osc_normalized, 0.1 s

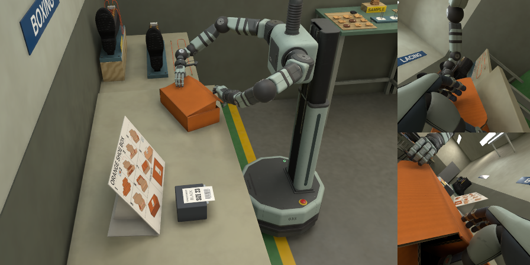R 572 -150 876, 2 52 -85, 19 83 52, 68, tips 14 0 105, 20 82 106, 4 80 105, -11 81 102. L 389 16 881, 16 -49 -85, -26 81 -52, 73, tips 10 6 104, 17 -80 106, 3 -80 105, -10 -77 102. Base. Camera 667 1692 1890, -8 -81 -58, -99 11 -1

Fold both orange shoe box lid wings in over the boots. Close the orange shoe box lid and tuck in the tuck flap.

[-0.027, 0.007, 0.006, 0.015, -0.005, -0.040, -0.59, 0.000, 0.000, 0.000, 0.000, 0.000, 0.000, 0.000, 0.000, 0.000, 0.000, 0.000, 0.000, -0.066, -0.016, 0.018, 0.000, 0.000, 0.000, -0.68, 0.008, 0.022, -0.004, 0.000, -0.013, 0.000, 0.000, -0.014, 0.000, 0.001, -0.035, 0.000, 0.000, 0.000, 0.000]
